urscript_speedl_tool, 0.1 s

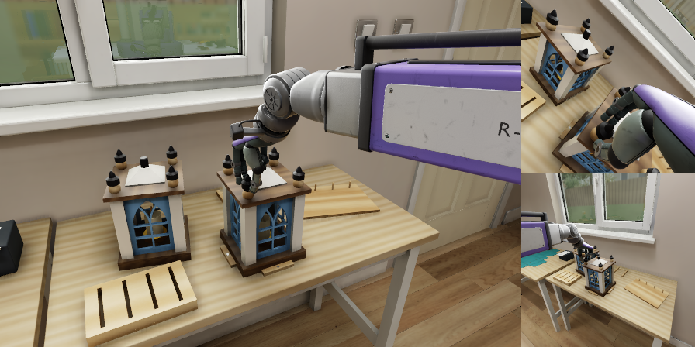R -23 320 604, 0 100 -1, -51 1 86, 30, tips 15 25 122, 24 70 123, 6 70 123, -8 31 77, -18 32 69. Base. Camera 550, 0 44 90, 100 -1 0

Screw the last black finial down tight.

speedl(in_tool([0.000, 0.000, 0.000, 0.02, -0.16, -1.98]), a=5)
rq_move(173)
set_thumb([0.000, 0.000, 0.000])
set_index([0.000, 0.000, 0.000])
set_middle([0.000, 0.000, 0.000])
set_ring([0.000, 0.000, 0.000])
set_little([0.000, 0.000, 0.000])
set_base([0.000, 0.000, 0.00])
